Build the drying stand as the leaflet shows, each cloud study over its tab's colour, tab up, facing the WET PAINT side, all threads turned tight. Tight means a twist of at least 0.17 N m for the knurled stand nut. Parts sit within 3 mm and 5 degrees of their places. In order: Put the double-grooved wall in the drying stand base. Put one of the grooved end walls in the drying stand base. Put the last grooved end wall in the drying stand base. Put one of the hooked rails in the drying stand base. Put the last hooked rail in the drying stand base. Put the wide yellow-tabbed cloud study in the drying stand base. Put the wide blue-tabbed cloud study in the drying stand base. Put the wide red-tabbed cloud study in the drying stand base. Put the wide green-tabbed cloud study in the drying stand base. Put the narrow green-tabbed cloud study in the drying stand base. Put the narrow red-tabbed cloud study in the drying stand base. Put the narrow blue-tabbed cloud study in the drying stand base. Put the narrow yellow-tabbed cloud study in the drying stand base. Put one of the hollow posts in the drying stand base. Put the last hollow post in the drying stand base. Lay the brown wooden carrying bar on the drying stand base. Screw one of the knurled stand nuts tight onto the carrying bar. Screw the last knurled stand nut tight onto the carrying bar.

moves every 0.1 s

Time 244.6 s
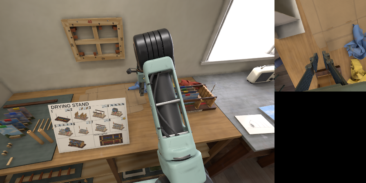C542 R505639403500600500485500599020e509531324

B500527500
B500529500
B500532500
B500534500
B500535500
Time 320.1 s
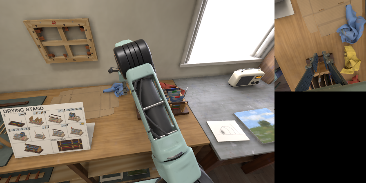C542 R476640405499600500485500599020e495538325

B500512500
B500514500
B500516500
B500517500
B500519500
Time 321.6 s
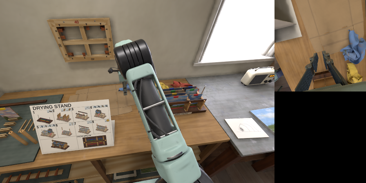C542 R476640405500600500485500599020e495538325

B500534500
B500536500
B500537500
B500537500
B500538500
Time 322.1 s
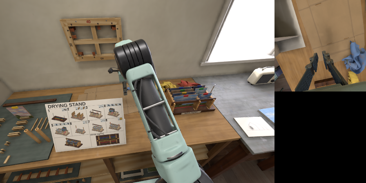C542 R476640405500600500485500599020e495538325

B500539500
B500540500
B500540500
B500541500
B500540500
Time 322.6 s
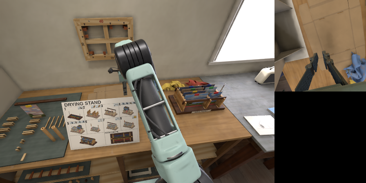C542 R476640405500600500485500599020e495538325

B500541499
B500541500
B500542500
B500541500
B500541500
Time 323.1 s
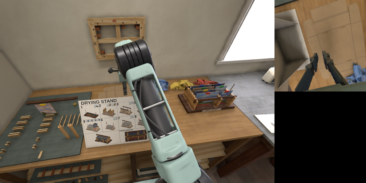C542 R476640405500600500485499599020e493538325

B500540500
B500540500
B500540500
B500540500
B500539500
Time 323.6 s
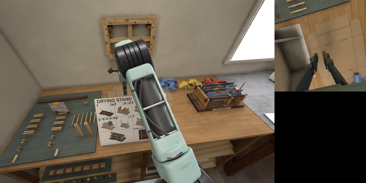C542 R476640405500600500485499599020e495538325

B500538500
B500537500
B500537500
B500537500
B500535500
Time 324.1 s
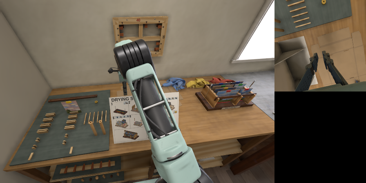C542 R476640405500600500485499599020e495538325

B500533500
B500532500
B500532500
B500531500
B500528500
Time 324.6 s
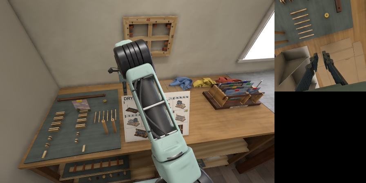C542 R476640405500600500485500599020e495538325

B500527499
B500526499
B500525500
B500523501
B500521500
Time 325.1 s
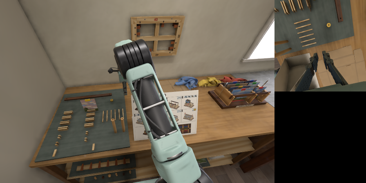C542 R476640405500600500485500599020e495538325

B500519500
B500518500
B500516500
B500514500
B500513500
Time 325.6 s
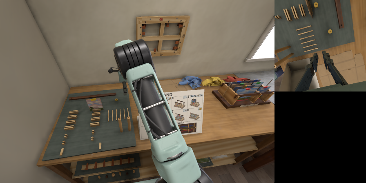C542 R476640405500600500485500599020e495538325

B500511500
B500509500
B500507500
B500505500
B500503500
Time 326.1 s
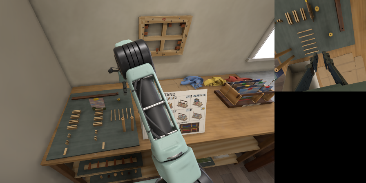C542 R476640405500600500485499599020e495538325

hold
hold
hold
R482500497
R464501495
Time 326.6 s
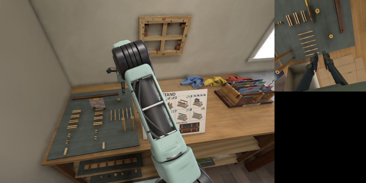C542 R473640405499600500485499599020e493539325

R451502493
R449502493
R447501492
R446501492
R446502492
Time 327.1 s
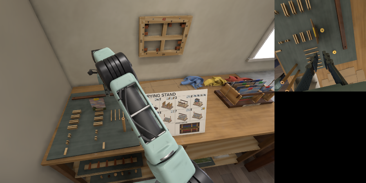C542 R446640401500600500485500599020e482547324

R448502492499500501500
R453501493
R462501495
R478501497
hold
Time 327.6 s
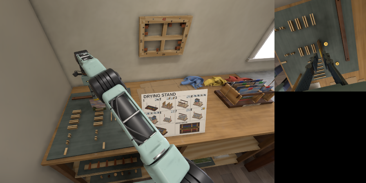C542 R424641398500600499485501599020e473561326

hold
hold
R500509501
R500518501
R500520501
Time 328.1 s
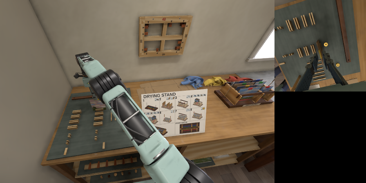C542 R424646398499600499485501599020e473563326

R500515500
R500509500
R500505500
R500502500
hold
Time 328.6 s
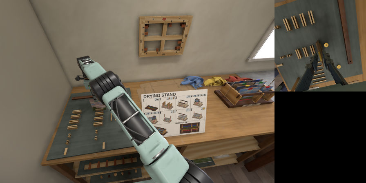C542 R424650398499600499485501599020e472564326

R500500500501500500480
hold
R500499500500500500500
hold
hold
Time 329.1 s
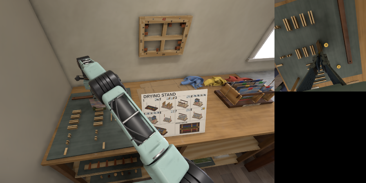C542 R424649398499600500485500599003e472564326

hold
R500491500
R500475500
R505463501
R513462501
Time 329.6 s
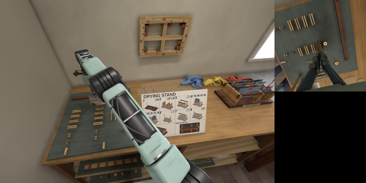C542 R426638398499600500485500599003e473560325

R524472502
R534484503500500499500
R541495504
R545502504
R545505504500500499500
